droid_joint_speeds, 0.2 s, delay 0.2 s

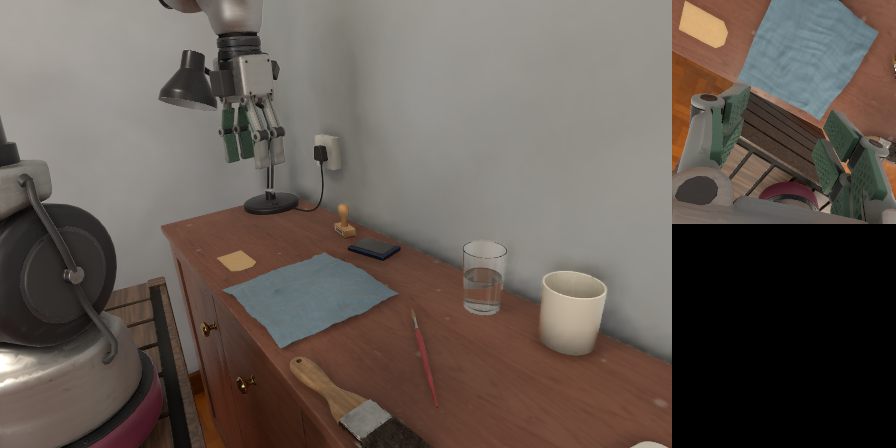R joints -48 -3 123 1 60 28, 554 146 1074, -1 1 -100, 34 -94 -1, 71. Camera 385 -529 1208, 38 85 -36, 90 -44 -8

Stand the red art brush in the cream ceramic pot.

[0.62, 0.20, 0.05, 0.01, -0.24, -1.07, 0.70]
